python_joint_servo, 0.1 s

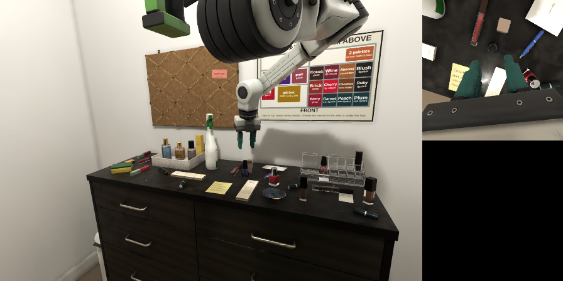R joints 26 103 -119 93 -87 48 35, 844 158 148, 22 13 -97, 50 -86 0, 40. Torso joints 563. Base. Camera 16 -87 361, 88 43 -22, 43 -90 -5
arm.servo_j([0.454, 1.791, -2.081, 1.615, -1.515, 0.845, 0.616])
arm.gripper.move(0.040)
torso.move(0.563)
base.move(0.000, 0.000, 0.000)

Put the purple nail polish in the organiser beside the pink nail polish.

arm.servo_j([0.439, 1.763, -2.096, 1.587, -1.532, 0.833, 0.615])
